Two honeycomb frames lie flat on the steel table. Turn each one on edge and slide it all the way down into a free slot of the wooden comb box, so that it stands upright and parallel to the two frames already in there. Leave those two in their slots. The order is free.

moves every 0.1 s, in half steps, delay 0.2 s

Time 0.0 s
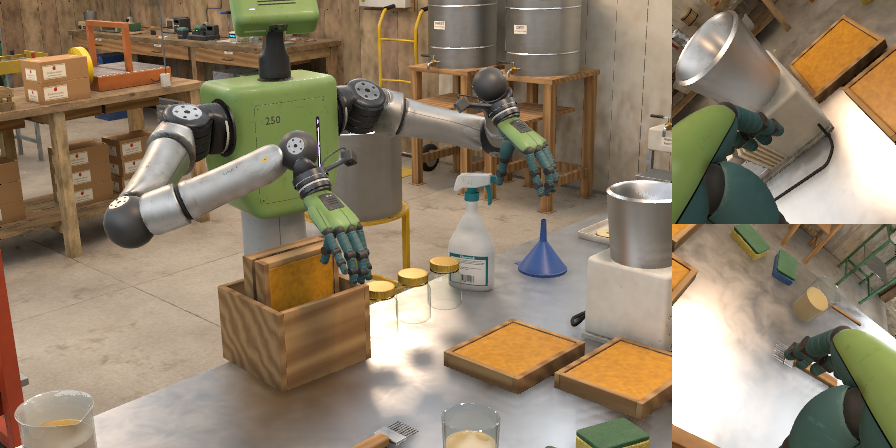C517 R497642641499600500560501420096t515488623i521606624m504606625r487607622l472604602e402621656 L591628716500600501440500580096t515512623i521394624m504394625r487393622l472396602e596622807

hold
R502500499
R508502497499500498500
R517508493499500496500e506498498
R529514489500498493500e508494497
R539516482497498490500e511492495
R548520478498498487500e514490495
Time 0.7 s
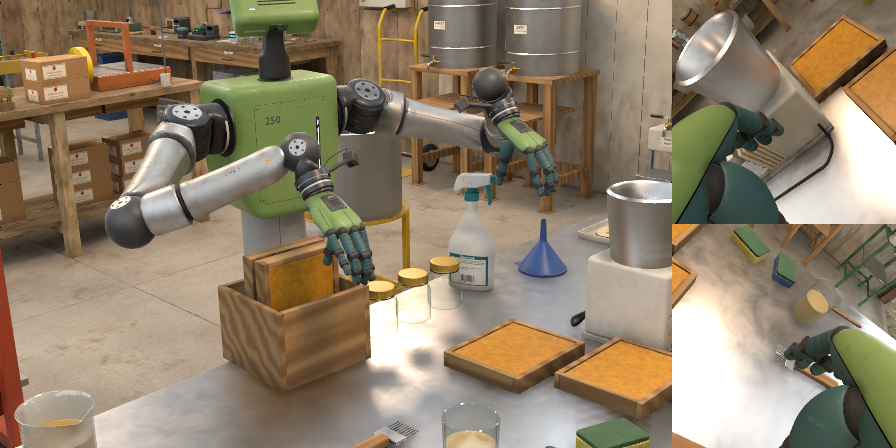C517 R499643640501600500560500420096t515488623i521606624m504606625r487607622l472604602e403621656 L591628716500600501440500580096t515512623i521394624m504394625r487393622l472396602e596622807

R556526475497498485500e518488494
R562528470494496482500e521486495
R566534465493494480500e523486494
R565536461493492480500e523484494
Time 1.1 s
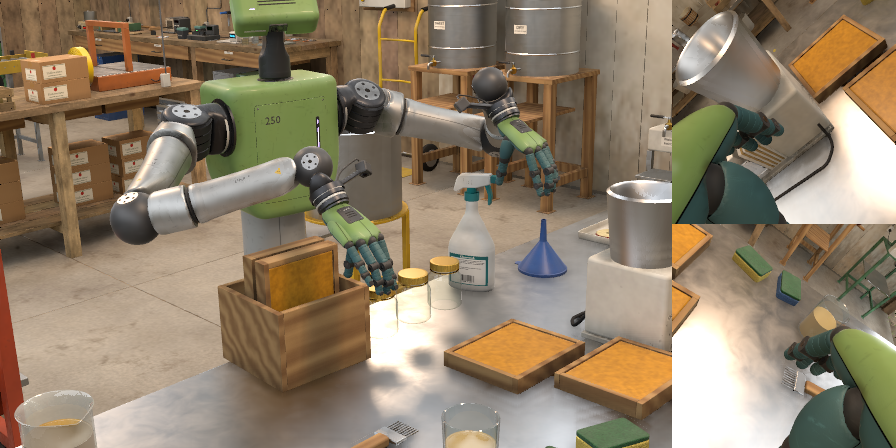C517 R509647635509600499561493421096t515488623i521606624m504606625r487607622l472604602e406619655 L591628716500600501440500580096t515512623i521394624m504394625r487393622l472396602e596622807

R564538459490490480500e525480494
R560536457488490479500e525478494
R553536454488488479500e528478495
R546536455487484482500e528476495
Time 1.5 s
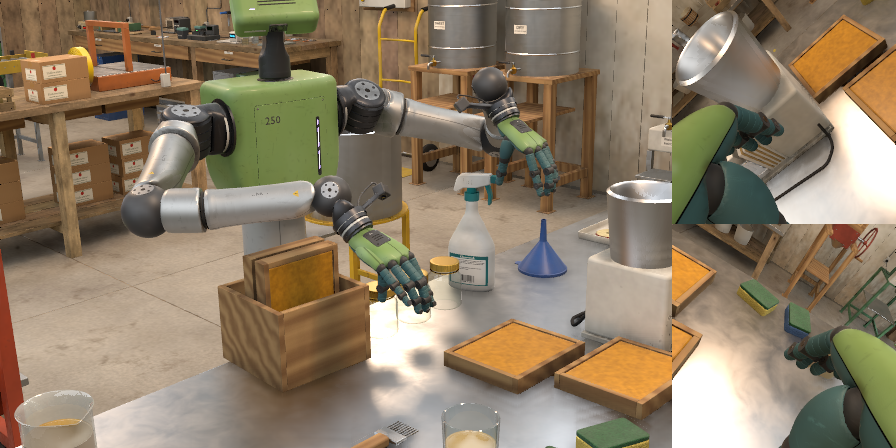C517 R524655627523597494564480425096t515488623i521606624m504606625r487607622l472604602e412615653 L591628716500600501440500580096t515512623i521394624m504394625r487393622l472396602e596622806

R538534453486480483500e527474496
R529530455486476483500e528472497
R516524457486474488500e526472499
R505520459487474492500e524472500
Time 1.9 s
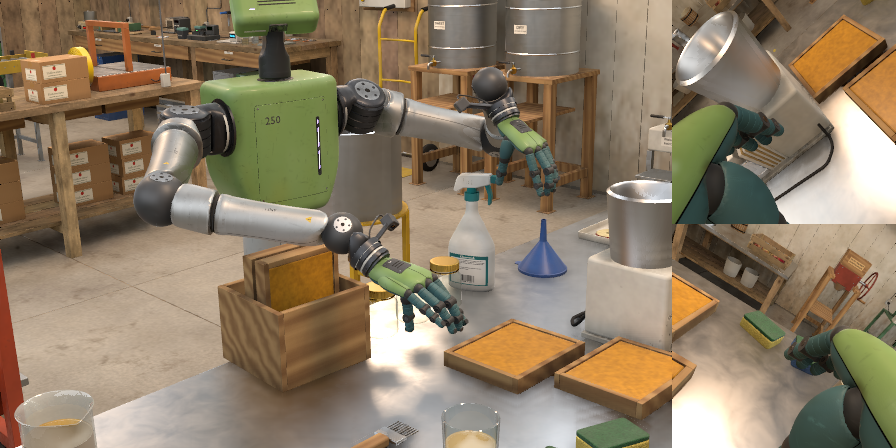C517 R535663617537592489568465436096t515488623i521606624m504606625r487607622l472604602e418610652 L591628716500600501440500580096t515512623i521394624m504394625r487393622l472396602e596622806

R496514463487472495500e524472500
R488508467489470498500e523472501
R481504470490470503500e521472502
R475500471491472504500
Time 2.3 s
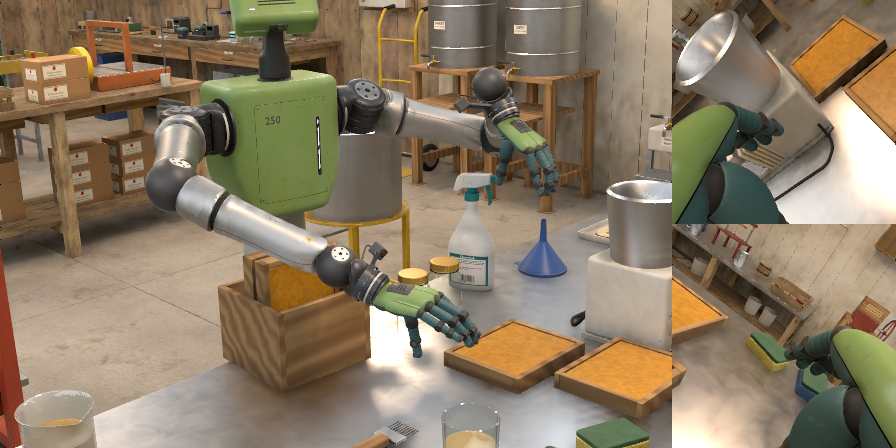C517 R537667608546588488577454455096t515488623i521606624m504606625r487607622l472604602e424603652 L591628716500600501440500580096t515512623i521394624m504394625r487393622l472396602e596622807

R471496477493474507500
R468492479494476509500
R467490482497478510500
R468490483497482510500
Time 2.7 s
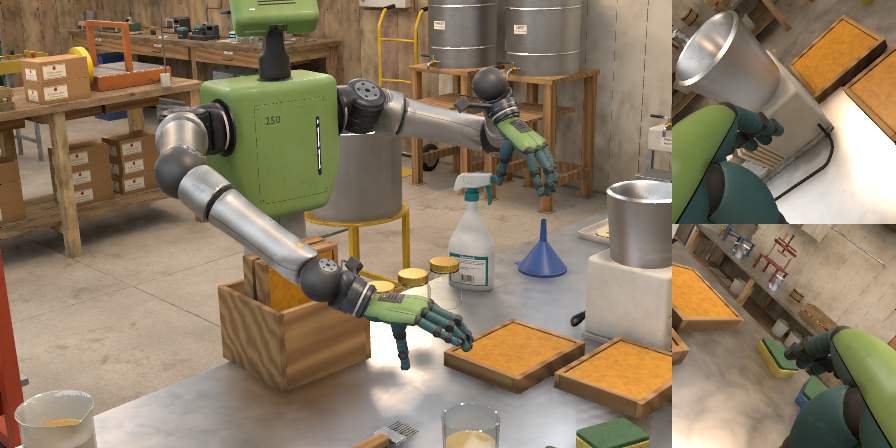C517 R532667602545589492586455476096t515488623i521606624m504606625r487607622l472604602e428597652 L591628716500600501440500580096t515512623i521394624m504394625r487393622l472396602e596622807

R473492487497486510500
R479492491499490508500
R484494494499492506500
R490496497
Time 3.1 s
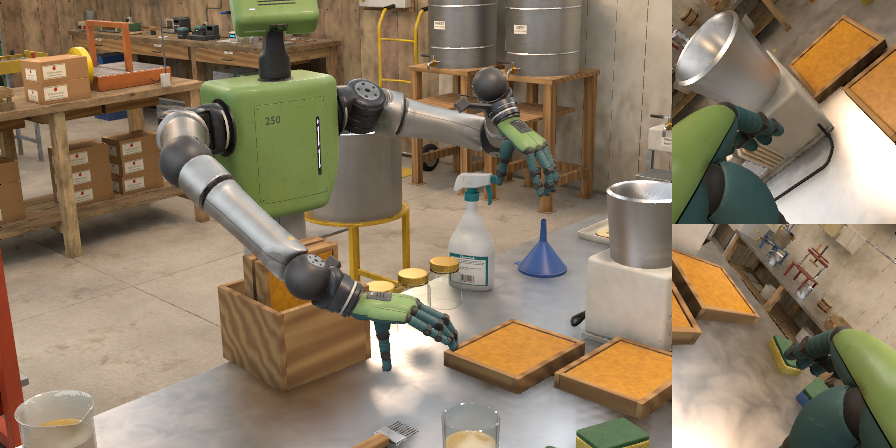C517 R525665598540592496591460489096t515488623i521606624m504606625r487607622l472604602e430594653 L591628716500600501440500580096t515512623i521394624m504394625r487393622l472396602e596622807

hold
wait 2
Lt507496501i500497499m500499500
Lt537474501i501491496m500491499r500496499
Lt558443487i503475486m500478495r499487495l497496497
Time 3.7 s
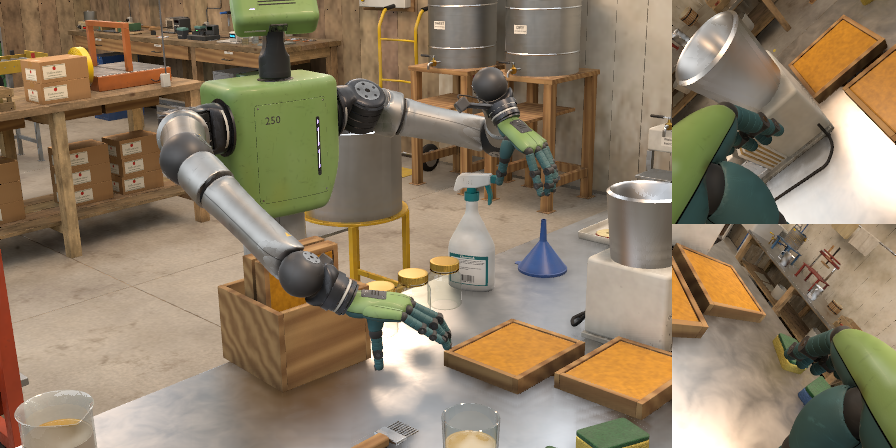C517 R522664598537593497592462493096t515488623i521606624m504606625r487607622l472604602e430593653 L591628716500600501440500580096t515512623i521394624m504394625r487393622l472396602e596622807

Lt550418467i505470479m500461483r497472485l494491493
Lt510413453i505473478m500465479r496470480l490484486
Lt485439464i503484485r496479484l491484485
Li501495494m501491491l494492492
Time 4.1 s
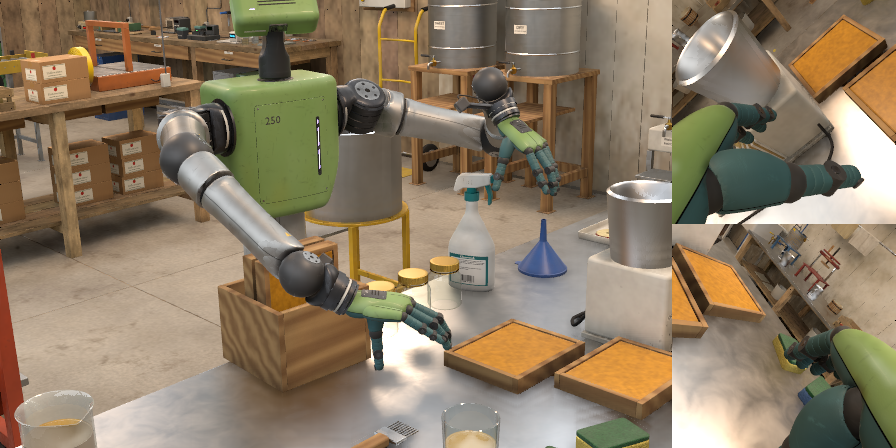C517 R522664598537593497592462493096t515488623i521606624m504606625r487607622l472604602e430593653 L591628716500600501440500580074t575460611i524373613m504369620r486378616l470393601e596622807

Lt488490495i501497497m501499499r499498498
Lt493502506i501508507m500524517r501512510l499501501
Lt491511513i502519515m500582519r504560521l503526513
Lt484517516i502525518m501606479r507598491l512567505
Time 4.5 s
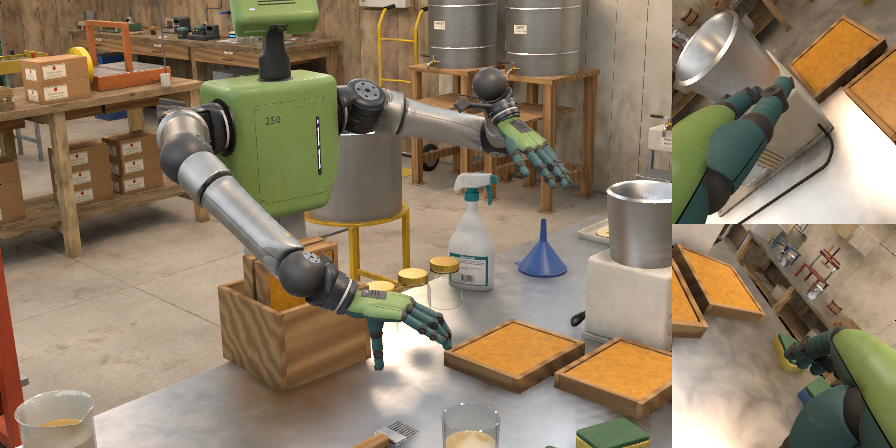C517 R522664598537593497592462493096t515488623i521606624m504606625r487607622l472604602e430593653 L591628716500600501440500580031t561399576i527360601m505347603r482358600l461382591e596622807

Lt479519514m501580443r506586449l516577471
Lt482511505i501510505m501531445r504542439l510550450
Lt490506501i500507503r501506464l507514460
Lt497502499m500499493
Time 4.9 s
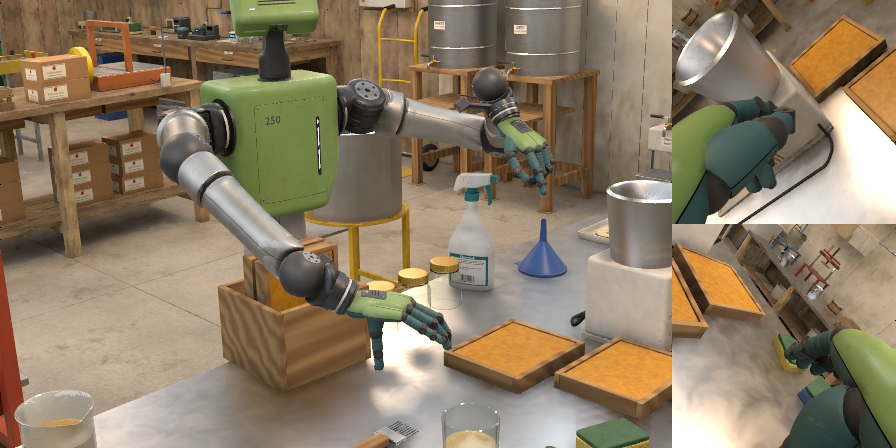C517 R523664598537593497592462493096t515488623i521606624m504606625r487607622l472604602e430593653 L591628716500600501440500580000t542415594i529383618m505457591r489456595l472449595e596622807

Lt500502500l501499496
L499500498m500500499
L495502493498502501500
L491506484500504503500e501500492
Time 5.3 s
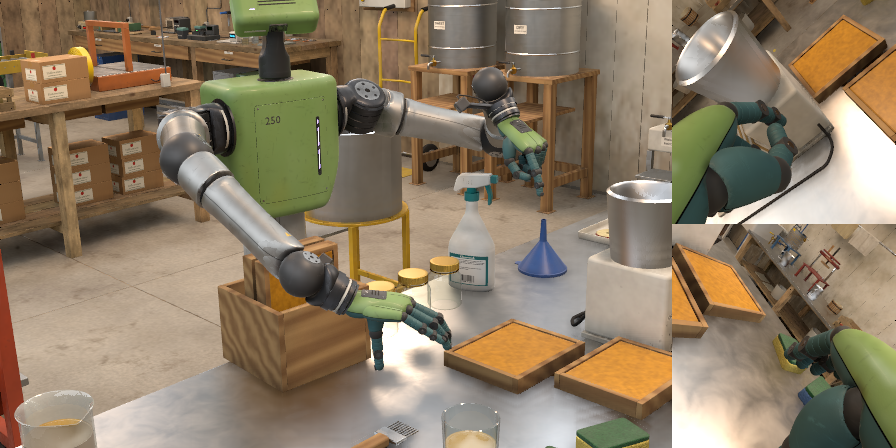C517 R522664598537593497592462493096t515488623i521606624m504606625r487607622l472604602e430593653 L591628716500600501440500580000t533421594i529390621m505460565r490462559l478463555e596622807

L483510473498506504500e501496484
L475512461496510505500e502496479
L468516452496514508500e502496472
L460518445496514508500e503494466
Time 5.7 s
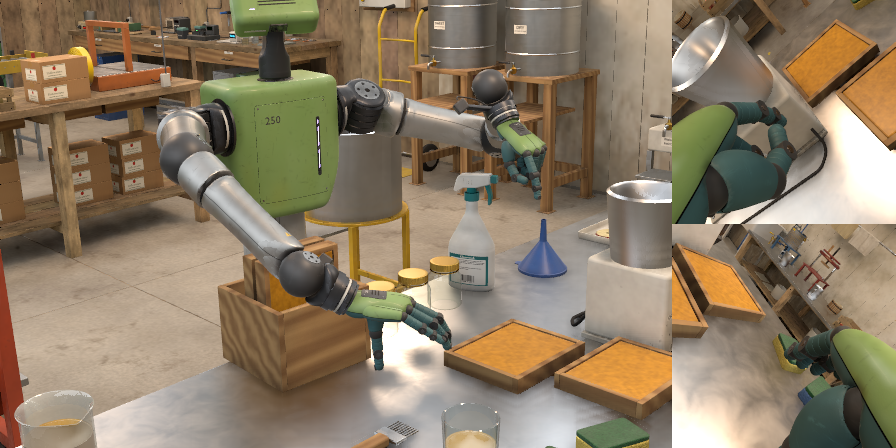C517 R522664598537593497592462493096t515488623i521606624m504606625r487607622l472604602e430593653 L589630712498600500442499581000t533422595i529390621m505460564r490462559l478463555e596622805

L451522439496516508500e501492460
L445524433495518511500e502488454
L438526431495520511500e501484453
L434528429494520509500e500480448
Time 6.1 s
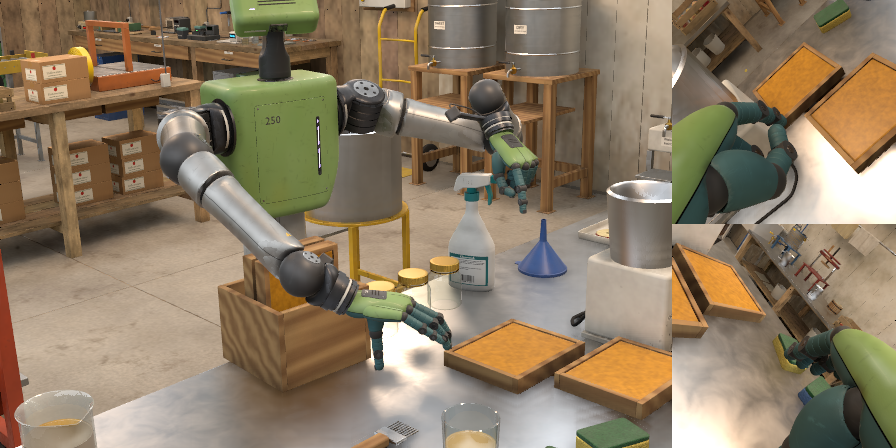C517 R522664598537593497592462493096t515488623i521606624m504606625r487607622l472604602e431593653 L581634701493600498451498587000t533422595i529390621m505460564r490462559l478463555e597621797

L430530430496520508500e498474445
L430534432496520508500e497468444
L429536435497518507500e495464442
L434536442499516506500e493460441
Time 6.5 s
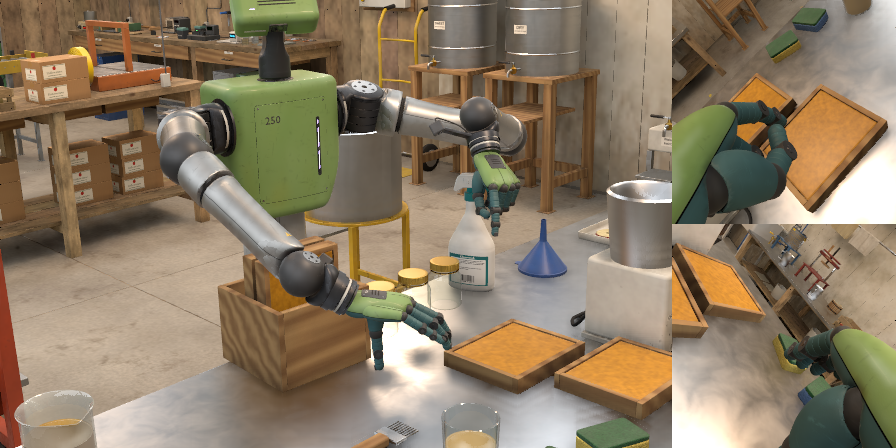C517 R522664598537593497592462493096t515488623i521606624m504606625r487607622l472604602e431593653 L566640685485599497465498594000t533422595i529390621m505460564r490462559l478463555e597616785

L439540445500516503500e489452444
L448542451498514501500e489448447
L460540457500512500500e487446450
L473538463500510497500e484442453
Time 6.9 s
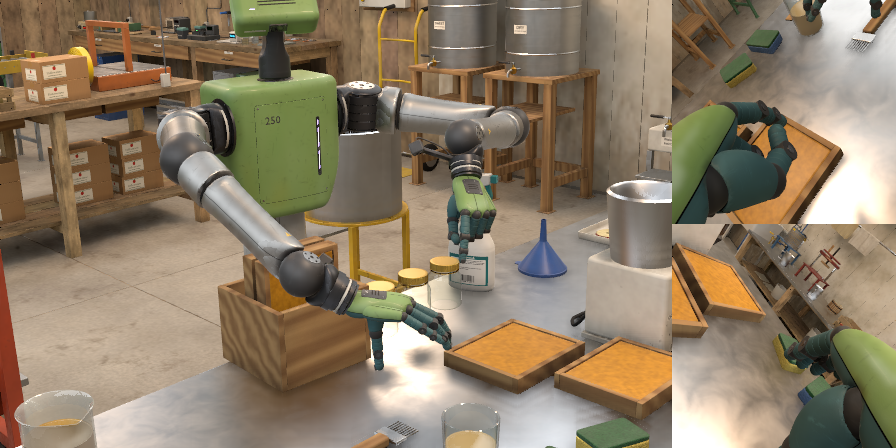C517 R522664598537593497592462493096t515488623i521606624m504606625r487607622l472604602e431593653 L551648672481598498478497597000t533422595i529390621m505460564r490462559l478463555e595607772

L488536467498508494500e483440458
L502534469497506492500e480440462
L514528475499504491500e480442468
L525522477499502491500e477442472
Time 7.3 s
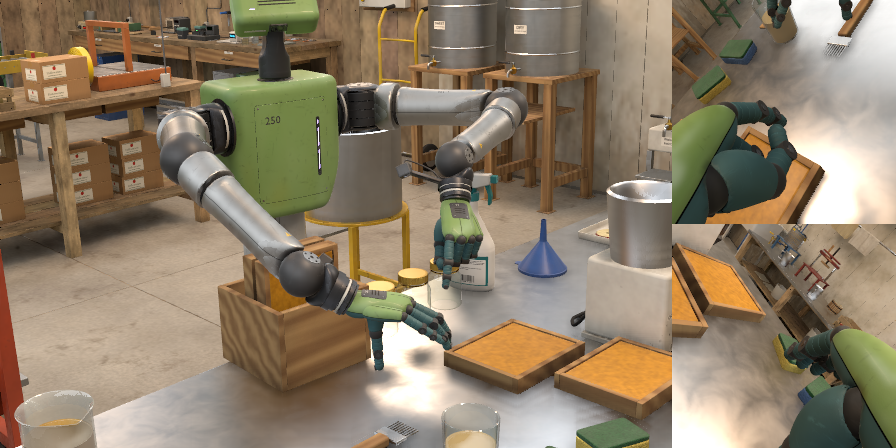C517 R522664598537593497592462493096t515488623i521606624m504606625r487607622l472604602e431593653 L545657663483599500486498599000t533422595i529390621m505460564r490462559l478463555e591595762

L535516480497502490500e477444475
L539508482496500488500e477448482
L541502485496498488500e480454485
L541498488496498491500e479458488
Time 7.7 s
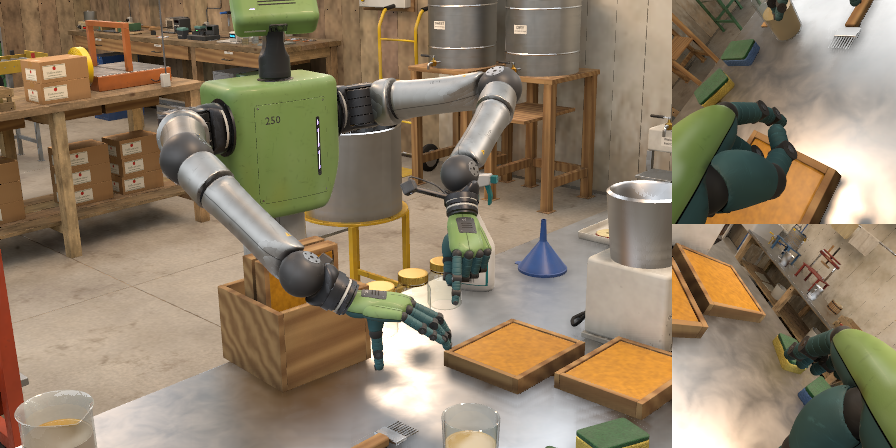C517 R522664598537593497592462493096t515488623i521606624m504606625r487607622l472604602e431593653 L551662658490599499488500599000t533422595i529390621m505460564r490462559l478463555e586582755

L539496489497500492500e481464491
L535494490497500492500e485472493
L527492493497498492500e489478495
L518494497e490484497
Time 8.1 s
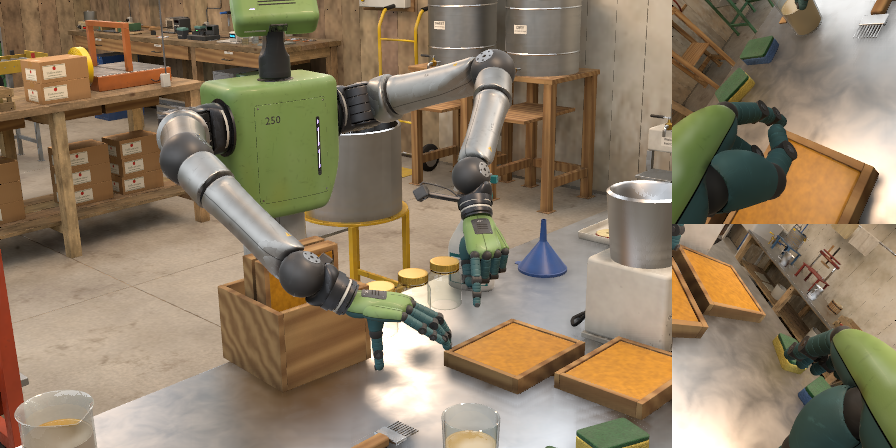C517 R523664598537593497592462493096t515488623i521606624m504606625r487607622l472604602e431593653 L560662655497600496488503599000t533422595i529390621m505460564r490462559l478463555e582573753

L512498499
hold
hold
hold
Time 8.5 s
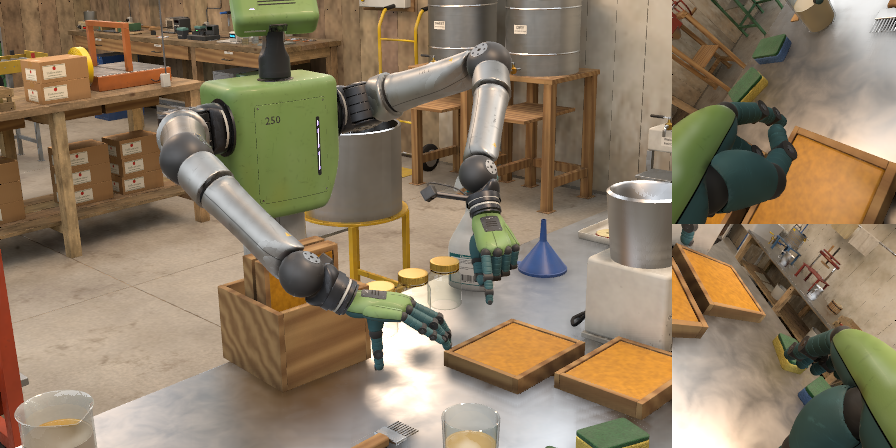C517 R522664598537593497592462493096t515488623i521606624m504606625r487607622l472604602e430593653 L564661654500600495487505599000t533422595i529390621m505460564r490462559l478463555e580570752

L497518500e506522498
L497540500e516546498
L499562498e520572498
L498574497e520586498
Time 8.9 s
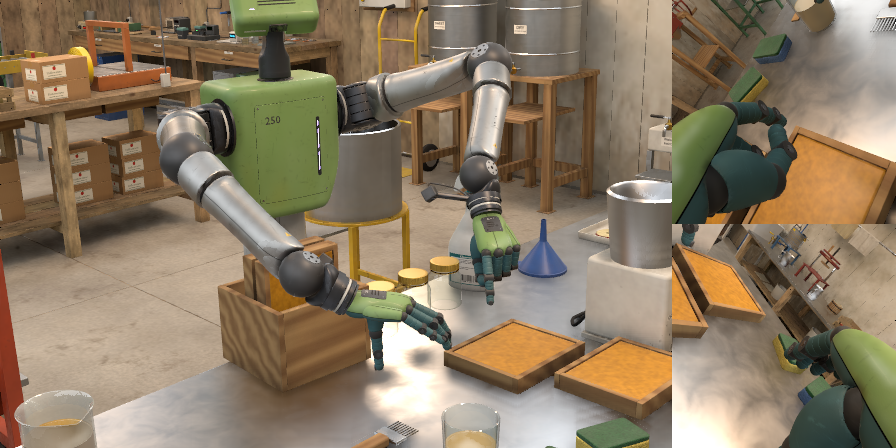C517 R522664598537593497592462493096t515488623i521606624m504606625r487607622l472604602e430593653 L564662654500600495487505599000t533422595i529390621m505460564r490462559l478463555e581572752

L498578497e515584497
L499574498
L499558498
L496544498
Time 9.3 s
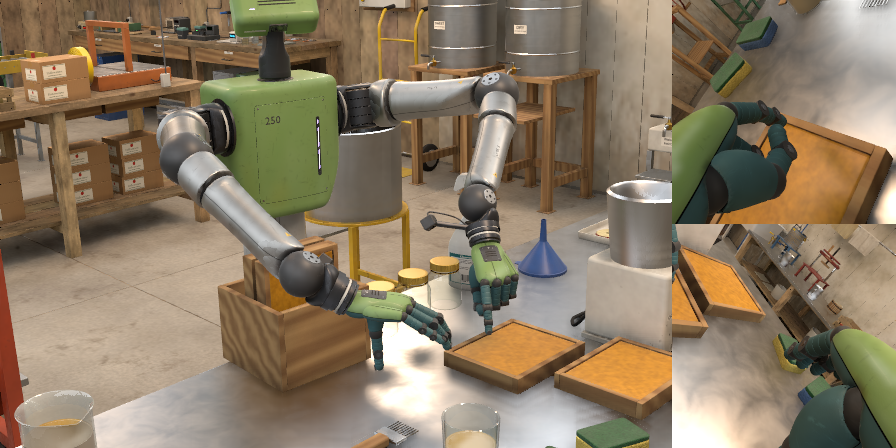C517 R522664598537593497592462493096t515488623i521606624m504606625r487607622l472604602e430593653 L563677654500600495487505599000t533422595i529390621m505460564r490462559l478463555e585588751

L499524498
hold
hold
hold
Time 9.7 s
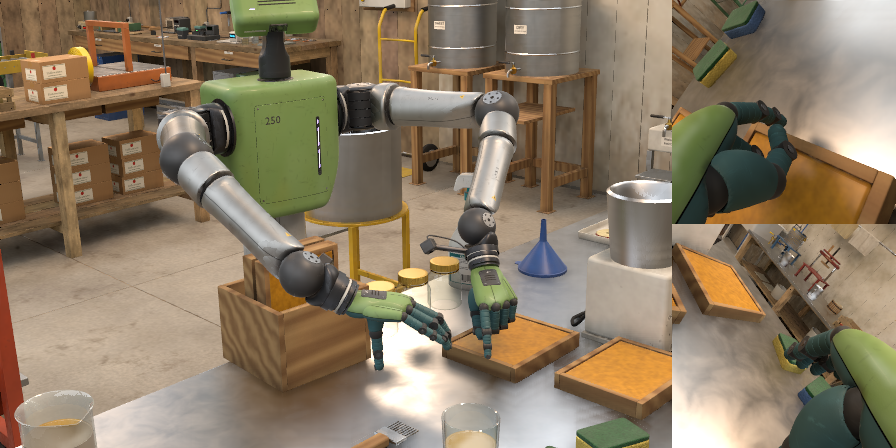C517 R523664598537593497592462493096t515488623i521606624m504606625r487607622l472604602e430593653 L563687654500600495487505599000t533422595i529390621m505460564r490462559l478463555e584596750

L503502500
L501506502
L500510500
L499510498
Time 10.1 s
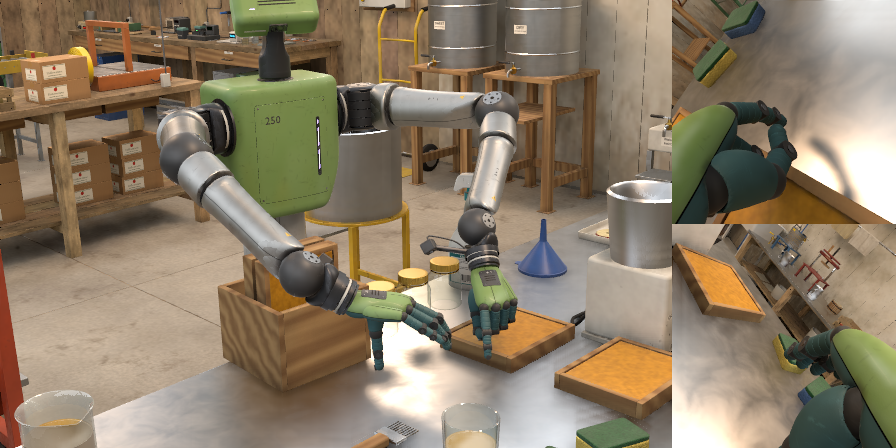C517 R522664598537593497592462493096t515488623i521606624m504606625r487607622l472604602e430593653 L563687654500600495487505599000t533422595i529390621m505460564r490462559l478463555e584596750

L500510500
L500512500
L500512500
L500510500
